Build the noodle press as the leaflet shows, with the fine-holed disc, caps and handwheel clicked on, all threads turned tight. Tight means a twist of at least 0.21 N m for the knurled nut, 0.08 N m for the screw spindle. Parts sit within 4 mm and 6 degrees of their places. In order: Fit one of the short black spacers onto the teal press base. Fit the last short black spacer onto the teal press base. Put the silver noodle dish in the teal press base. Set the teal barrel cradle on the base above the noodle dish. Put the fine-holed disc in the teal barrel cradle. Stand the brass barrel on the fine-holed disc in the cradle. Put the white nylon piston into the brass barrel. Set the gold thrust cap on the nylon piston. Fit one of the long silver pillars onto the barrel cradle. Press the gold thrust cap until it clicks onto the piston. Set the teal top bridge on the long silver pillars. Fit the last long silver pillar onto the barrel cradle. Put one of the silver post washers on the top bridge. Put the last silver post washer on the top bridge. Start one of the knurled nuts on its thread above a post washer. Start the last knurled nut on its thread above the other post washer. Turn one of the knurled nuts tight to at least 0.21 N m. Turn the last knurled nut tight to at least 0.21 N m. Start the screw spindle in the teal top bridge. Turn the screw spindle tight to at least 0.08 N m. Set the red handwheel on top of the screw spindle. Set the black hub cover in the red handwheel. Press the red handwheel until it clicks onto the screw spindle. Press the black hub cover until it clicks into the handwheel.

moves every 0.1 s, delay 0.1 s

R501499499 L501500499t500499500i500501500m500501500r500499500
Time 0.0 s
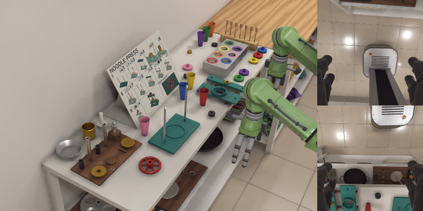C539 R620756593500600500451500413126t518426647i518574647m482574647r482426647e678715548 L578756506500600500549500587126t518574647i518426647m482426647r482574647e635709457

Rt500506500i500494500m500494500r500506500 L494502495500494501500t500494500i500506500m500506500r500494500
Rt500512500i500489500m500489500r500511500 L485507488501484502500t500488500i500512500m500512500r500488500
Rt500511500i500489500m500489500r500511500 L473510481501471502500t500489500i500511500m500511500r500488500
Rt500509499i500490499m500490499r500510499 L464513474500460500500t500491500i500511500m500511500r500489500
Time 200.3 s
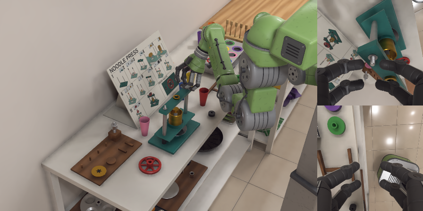C539 R614771654501600500583499445034t518475647i518525647m482525647r482475647e643727585 L526755599456588485542505409022t519521632i518483631m482483630r482517631e568723536

hold
Lt500500502i500498502m500498503r500502502
Lt500513511i500486511m500486511r500514511
Lt500529516i500465517m500466517r500535517
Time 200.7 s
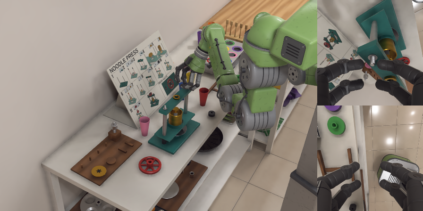C539 R614771654501600500583499445034t518475647i518525647m482525647r482475647e643727585 L526755599456588485542505409021t519519633i518482632m482481632r482518632e568723536

Lt499547513i500456514m500457514r500544514
Lt500543507i500462505m500462505r500538505
Lt500530499i500474498m500474498r500526498
hold
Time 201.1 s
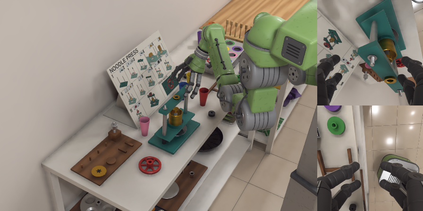C539 R614771654501600500583499445034t518475647i518525647m482525647r482475647e643727585 L526755599456588485542505409116t519567648i518435649m482435649r482565649e568723536

Lm500494499
hold
hold
L508495500501506498500t500491500i500506500m500507500r500494500
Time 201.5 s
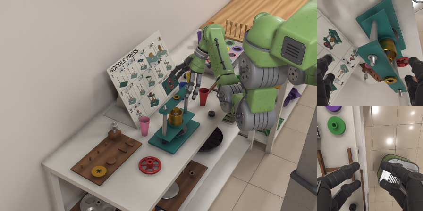C539 R614771654501600500583499445034t518475647i518525647m482525647r482475647e643727585 L526755599456588485542505409126t519574646i518426646m482426647r482574647e568724536

L516491501501513495500t500487500i500512500m500512500r500488500
L523488502501518493500t500488500i500512500m500511500r500488500
L528489503501520492500t500492500i500511500m500510500r500489500
L531491505501523491500t500494500i500511500m500511500r500489500
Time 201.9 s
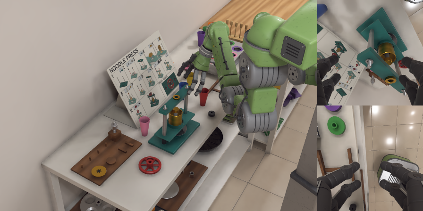C539 R614771654501600500583499445034t518475647i518525647m482525647r482475647e643727585 L534752600460592494524504403107t519561647i518438647m482438647r482561647e570723533

L532495506500524490500t500496500i500511500m500510500r500489500
L531503507499522490500t500495500i500511500m500510500r500489500
L528511509499519490500t500494500i500511500m500511500r500489500
L524521509498517490500t500492500i500512500m500511500r500488500
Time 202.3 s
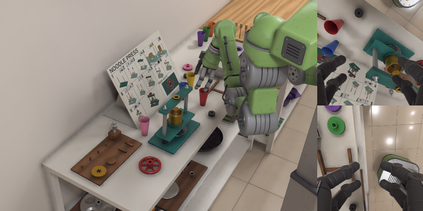C539 R614771654501600500583499445034t518475647i518525647m482525647r482475647e643727585 L547751603473596505492503400087t519554647i518452647m482450647r482548647e572723530

L522527510497517490500t500492500i500512500m500511500r500488500
L520533511497516491500t500491500i500512500m500511500r500488500
L517536511497515492500t500491500i500512500m500512500r500488500
L514539510498513493500t500492500i500511500m500512500r500489500
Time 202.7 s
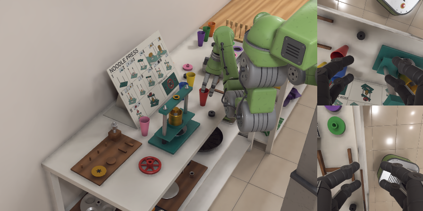C539 R614771654501600500583499445034t518475647i518525647m482525647r482475647e643727585 L557764608487599505469501405062t519544647i518466647m482464647r482534647e572727533

L511541510498512494500t500490500i500505500m500506500r500494500
L509542509498510495500t500488500i500504500m500506500r500496500
L507541508498508495500t500488500
L505538506498507496500t500498499i500507498m500508498r500494498
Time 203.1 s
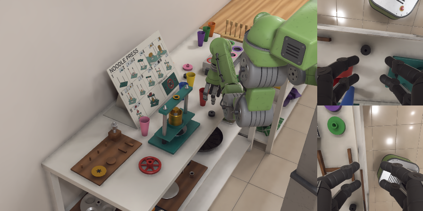C539 R614771654501600500583499445034t518475647i518525647m482525647r482475647e643727585 L561781613496600502454500411041t519530647i518474647m482473647r482526647e572733536

L504533504499505497500t500498500i500501500m500501500r500499500
L502527502500503499500t500498500m500499500r500501500
L501521500501502499500
L501512499m500499500
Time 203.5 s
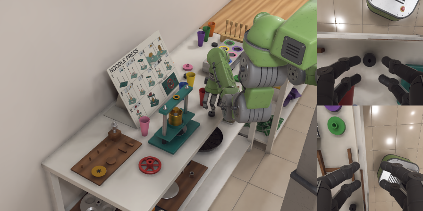C539 R614771654501600500583499445034t518475647i518525647m482525647r482475647e643727585 L563794615500600500448500415035t519526647i518476647m482476647r482524646e572735538

L500504499
hold
hold
L499509499
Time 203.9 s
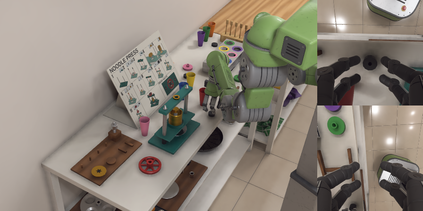C539 R614771654501600500583499445034t518475647i518525647m482525647r482475647e643727585 L563797615500600500447500415034t519525647i518475647m482475647r482525646e572736538

L499518499
L500520499
L500514499
L500508498
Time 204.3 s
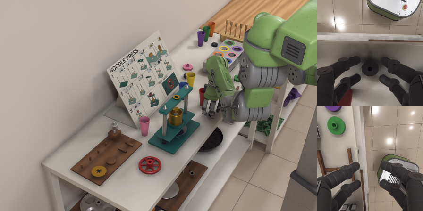C539 R614771654501600500583499445034t518475647i518525647m482525647r482475647e643727585 L563803615500600500447500415034t519525647i518475647m482475647r482525646e571737538

hold
hold
hold
L500499499t500497500i500503500m500503500r500497500
Lt500495500i500505500m500505500r500495500
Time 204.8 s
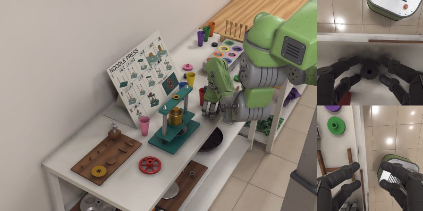C539 R614771654501600500583499445034t518475647i518525647m482525647r482475647e643727585 L563805615500600500447500415034t519525647i518475647m482475647r482525646e572738538

Lt500495500i500505500m500505500
Lt500495500i500506500m500505500r500495500
Lt500495500i500505500m500505500r500495500
Lt500495500i500506500m500505500r500495500
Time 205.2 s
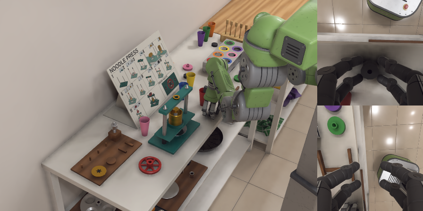C539 R614771654501600500583499445034t518475647i518525647m482525647r482475647e643727585 L563805615500600500447500415023t519520647i518481647m482480647r482520646e572738538

Lt500495500i500506500m500505500r500495500
Lt500495500i500506500m500505500r500495500
Lt500495500i500506500m500505500r500495500
Lt500495500i500506500m500501500r500495500
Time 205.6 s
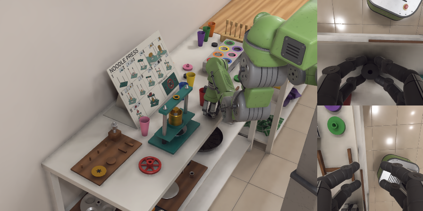C539 R614771654501600500583499445034t518475647i518525647m482525647r482475647e643727585 L563805615500600500447500415010t519513647i518487647m482486647r482514647e572738538

Lt500494500i500501500r500500499
Lt500493499i500500499r500501499
Lt500497498i500506497m500505498r500496498
Lt500494497i500514495m500512496r500489497
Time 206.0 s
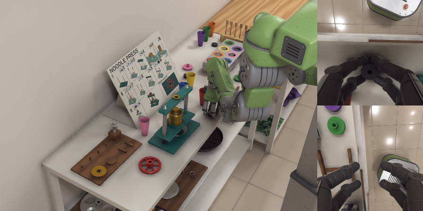C539 R614771654501600500583499445034t518475647i518525647m482525647r482475647e643727585 L563805615500600500447500415006t519509648i518488648m482486647r482513646e572738538

Lt500490495i500519492m500518493r500483494
Lt499488494i500519491m500518492r500482493
hold
L500499499t499491496i500515493m500514494r500485494
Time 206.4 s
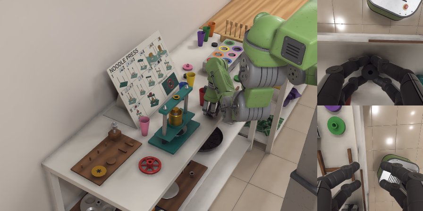C539 R614771654501600500583499445034t518475647i518525647m482525647r482475647e643727585 L563805615500600500447500415000t519508646i518492646m482489646r482511646e572738538

Lt499493497i500512495m500511495r500488495
hold
hold
L500492499
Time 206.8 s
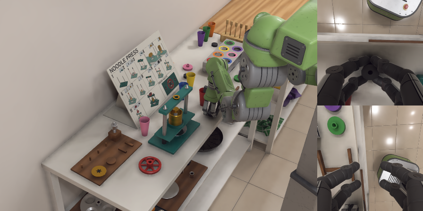C539 R614771654501600500583499445034t518475647i518525647m482525647r482475647e643727585 L563805615500600500447500415000t519508646i518492647m482489646r482511646e572738538

L500483499
L498468499500498500500
L495456499499495500500
L489446501500489501500i500514494m500512495r500487495
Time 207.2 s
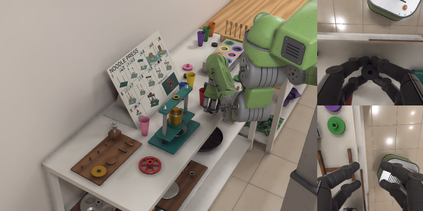C539 R614771654501600500583499445034t518475647i518525647m482525647r482475647e643727585 L563798615500600501448501415000t519508646i518492647m482489646r482511646e571737538

L483442502500483501500t499491496i500515493m500514494r500485494
L476442501499476500500t499490495i500517492m500516493r500484493
L470444501499471500500i500518492r500483493
L463447499500468500500
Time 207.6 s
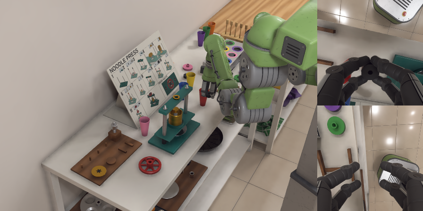C539 R614771654501600500583499445034t518475647i518525647m482525647r482475647e643727585 L556775616499600501469500405000t519507646i518492647m482489646r482511646e569730541

L459450497500466500500
L455455492499466500500
L452460488499466500500
L451464485500464500500
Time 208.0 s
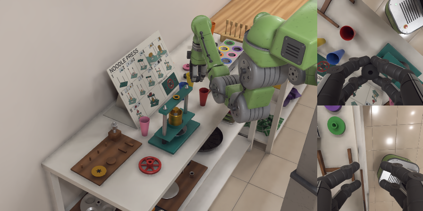C539 R614771654501600500583499445034t518475647i518525647m482525647r482475647e643727585 L540755615500600500516500401000t519507646i518492647m482489646r482511646e561719546

L454469484500464500500
L463477486500470500500
L474484490500478500500
L487492495500488500500
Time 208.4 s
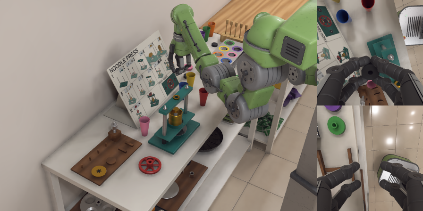C539 R614771654501600500583499445034t518475647i518525647m482525647r482475647e643727585 L521742610500600500560500420000t519507646i518492647m482489646r482511646e553707545

hold
L501499499
L501499499500500501500
L501499498
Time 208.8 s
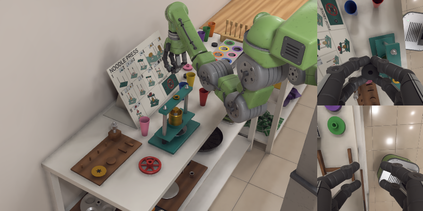C539 R614771654501600500583499445034t518475647i518525647m482525647r482475647e643727585 L518740609500600500569500427000t519507646i518492647m482489646r482511646e551705545

hold
hold
hold
B500495506
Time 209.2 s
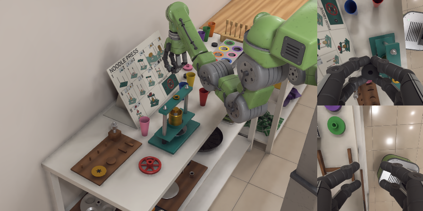C539 R614771654501600500583499445034t518475647i518525647m482525647r482475647e643727585 L518740609500600500569500427000t519507646i518492647m482489646r482511646e551706545

B500487517
B501477531
R503500501500500500500 B502468543
B503459553
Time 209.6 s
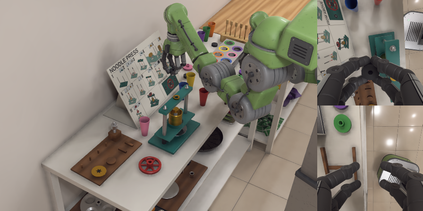C539 R610771657501600500587499450034t518475647i518525647m482525647r482475647e643727589 L516740605500600500573500432000t519507646i518492647m482489646r482511646e554706544

B503452562
B504447570
B505443575
B505441578
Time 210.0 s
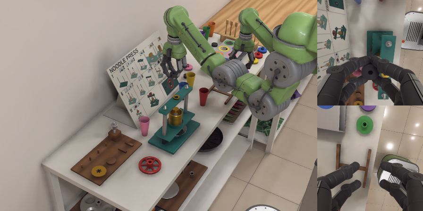C539 R599771666501600500594499467034t518475647i518525647m482525647r482475647e643727604 L516740598500600500584500446000t519507646i518492647m482489646r482511646e563706544

B505440580
B506441579
B505443576
B504447571
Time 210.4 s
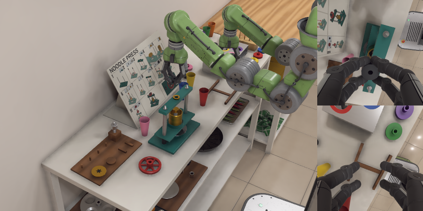C539 R582771674501600500599499489034t518475647i518525647m482525647r482475647e639727623 L517740589500600500594500467000t519507646i518492647m482489646r482511646e575706547

B504452564
B503459554
B502467543
B501476531
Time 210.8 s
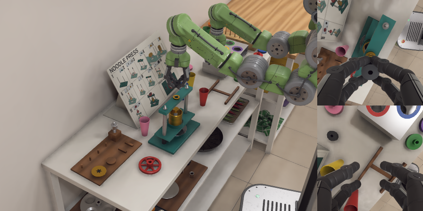C539 R568771677501600500600499507034t518475647i518525647m482525647r482475647e633727637 L519740582500600500599500484000t519507646i518492647m482489646r482511646e584706550

B501486519
hold
hold
hold
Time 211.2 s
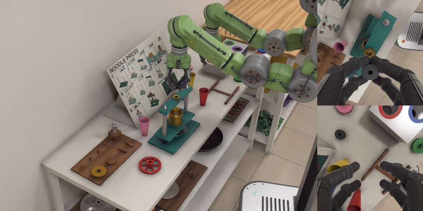C539 R564771677501600500599499512034t518475647i518525647m482525647r482475647e630727642 L520740580500600500599500489000t519507646i518492647m482489646r482511646e587706552

hold
hold
hold
hold
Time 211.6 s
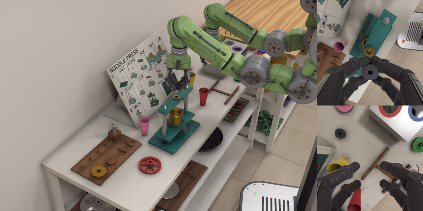C539 R564771676501600501599499512034t518475647i518525647m482525647r482475647e630727642 L520740579500600500599500489000t519507646i518492647m482489646r482511646e587706552

hold
hold
R494503504500504500500
R486509510500510500500
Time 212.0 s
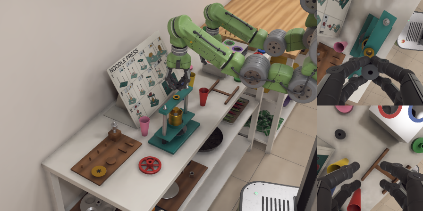C539 R564771677501600500599499511034t518475647i518525647m482525647r482475647e630727642 L520740579500600500599500489000t519507646i518492647m482489646r482511646e587706552

R477516517500518500500
R471522522500524501500
R466526525500531501500
R465528524500535501500
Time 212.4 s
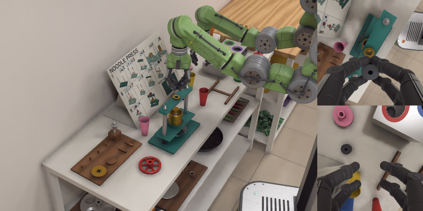C539 R553779685501600499599499483034t518475647i518525647m482525647r482475647e622727647 L520740579500600500599500489000t519507646i518492647m482489646r482511647e587706552

R467530519501529501500
R472531513502520502500
R482528507502511502500
R491521503
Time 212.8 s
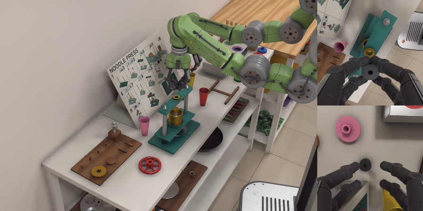C539 R540792692501600499586499449034t518475647i518525647m482525647r482475647e609723655 L520740579500600500599500489000t519507646i518492647m482489646r482511646e587706552

R498512500501501501500
hold
hold
hold
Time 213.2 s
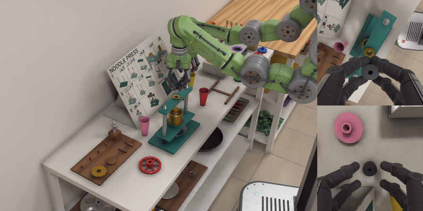C539 R539797693500600500585500447034t518475647i518525647m482525647r482475647e606723656 L520740579500600500599500489000t519507646i518492647m482489646r482511646e587706552

R500509498
R499518498
R500519498
R500514499
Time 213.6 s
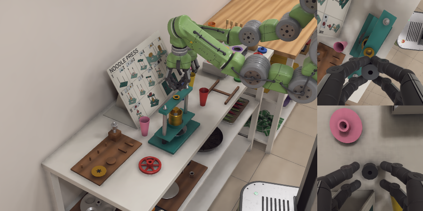C539 R538802693500600500585500447034t518475647i518525647m482525646r482475647e605723656 L520740579500600500599500489000t519507646i518492647m482489646r482511647e587706552

R501507499
R501501499
hold
hold
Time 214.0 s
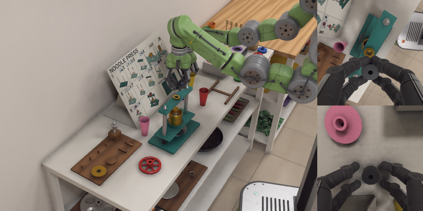C539 R538805693500600500585500447034t518475647i518525647m482525646r482475647e605724657 L520740579500600500599500489000t519507646i518492647m482489646r482511646e587706552

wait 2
Rt500506500i500495500m500495500r500505500
hold
Rt500506500i500495500m500495500r500506500
Rt500506500i500495500m500495500r500506500
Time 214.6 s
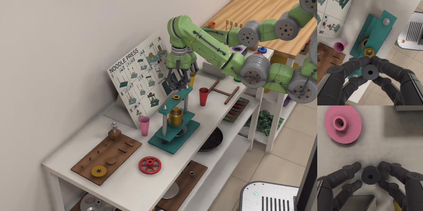C539 R538805692500600500585500447026t518479647i518522647m482522647r482478647e605724657 L520740579500600500599500489000t519507646i518492647m482489646r482511646e587706552

Rt500506500i500495500m500495500r500506500
Rt500506500i500495500m500495500r500506500
Rt500506500i500495500m500495500r500506500
Rt500506500i500495500m500495500r500506500
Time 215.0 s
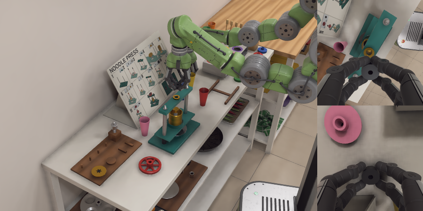C539 R538805692500600500585500447014t518486647i518517647m482516647r482485647e605724657 L520740579500600500599500489000t519507646i518492647m482489646r482511647e587706552

Rt500504500i500494500m500498500r500506500
Rt500502499i500498499r500502499
Rt500506497i500493497m500493497r500507497
Rt500510495i500487494m500486494r500513494
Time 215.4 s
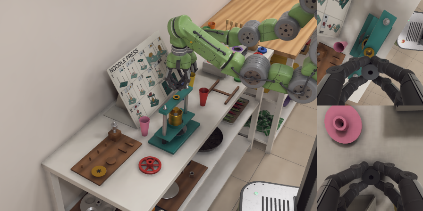C539 R538805692500600500585500447007t519490648i518514647m482515647r482489647e605724657 L520740579500600500599500489000t519507646i518492647m482489646r482511647e587706552

Rt500512494i500483492m500482492r500517492
hold
hold
hold
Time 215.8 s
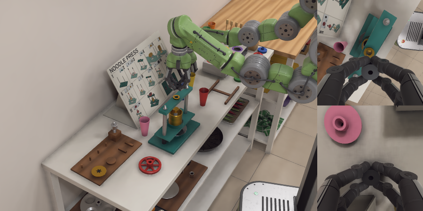C539 R538805692500600500585500447002t519493646i518511646m482511646r482491646e605724656 L520740579500600500599500489000t519507646i518492647m482489646r482511647e587706552

hold
R502498499
hold
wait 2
R501491499 L497499489500492500500
